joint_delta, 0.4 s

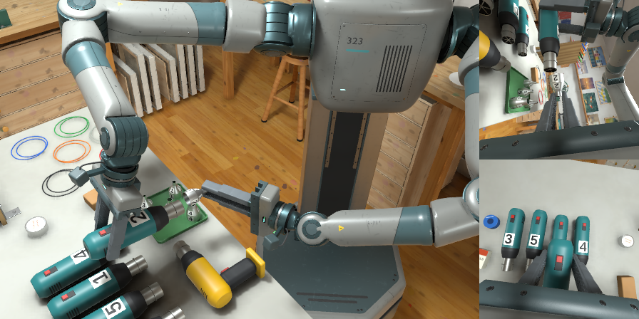R joints -46 103 35 115 -107 75 88, 525 -572 947, 22 -26 -94, -76 -65 0, 55. L joints 70 -3 -106 88 19 22 -42, 364 -378 953, -39 -92 0, 0 0 100, 14. Torso joints 694. Camera 1108 -246 1724, -74 -6 -67, -7 100 -1

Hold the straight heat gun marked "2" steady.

R502503504478543500471490 L502495499489500507504486
